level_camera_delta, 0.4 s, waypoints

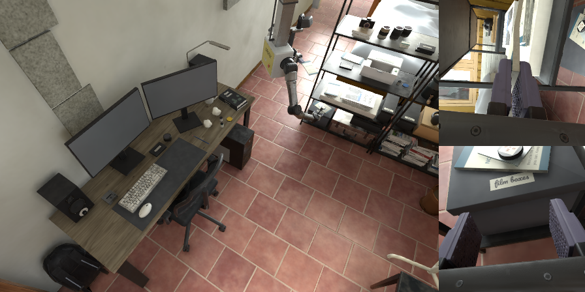R 1035 2009 1918, 54 39 75, 81 0 -59, 75. L 878 1688 2383, 51 12 -85, -7 99 10, 7. Base. Camera 2317, -1 80 60, 100 1 0

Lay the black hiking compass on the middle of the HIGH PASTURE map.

R573525607 L500500500500500500493 B500500500
